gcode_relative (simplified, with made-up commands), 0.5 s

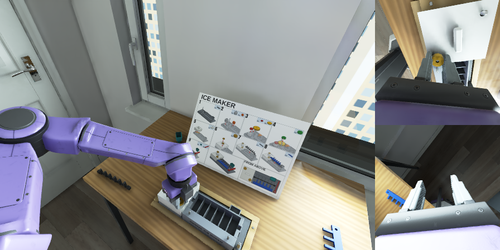R 308 -549 232, 23 -29 -93, -78 -62 0, 56. L 406 154 77, 0 1 -100, 84 -54 -1, 24. Base. Camera 130 29 640, 73 27 -63, 34 -94 0

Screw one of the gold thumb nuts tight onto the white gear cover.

T2 G91 G1 X-0.3 Y0.4 Z-0.1 A-0.5 B0.3 C-59.5 S0.3
